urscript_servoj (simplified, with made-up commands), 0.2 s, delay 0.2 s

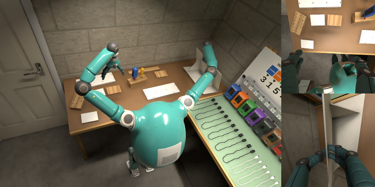R joints 140 91 -121 50 83 -89 -111, 470 -738 278, 0 -52 -86, -1 86 -52, 0, tips 0 -8 144, 12 6 145, -12 6 145. L joints 150 80 -83 99 -49 115 -30, 373 232 394, 0 0 -100, 0 -100 0, 126, tips 0 75 145, 12 -74 147, -12 -74 147. Torso joints 429. Base. Camera -451 440 1234, 56 -31 -77, -35 -93 12
right: servoj([2.4362, 1.5910, -2.1163, 0.8723, 1.4556, -1.5482, -1.9327])
right: rq_move(255)
right: set_thumb([0.000, -0.008, 0.144])
right: set_index([0.012, 0.006, 0.145])
right: set_middle([-0.012, 0.006, 0.145])
left: servoj([2.6214, 1.3937, -1.4402, 1.7223, -0.8551, 2.0036, -0.5308])
left: rq_move(0)
left: set_thumb([0.000, 0.075, 0.145])
left: set_index([0.012, -0.074, 0.147])
left: set_middle([-0.012, -0.074, 0.147])
set_torso([0.429])
set_base([0.000, 0.000, 0.0000])

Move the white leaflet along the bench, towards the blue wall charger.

right: servoj([2.4697, 1.6545, -2.1041, 1.0739, 1.4102, -1.5834, -1.8008])
right: set_thumb([0.000, 0.023, 0.123])
right: set_index([0.012, -0.019, 0.130])
right: set_middle([-0.012, -0.019, 0.130])
set_base([0.000, 0.000, 0.0002])
